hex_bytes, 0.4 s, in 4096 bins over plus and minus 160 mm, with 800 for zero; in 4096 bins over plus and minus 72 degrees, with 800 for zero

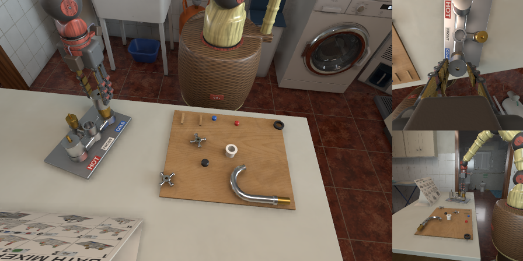R -271 532 528, 1 100 1, -97 1 24, 46. Camera 686, 4 80 60, 100 -5 0

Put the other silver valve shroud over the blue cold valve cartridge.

7FF7FD87A800800800B57
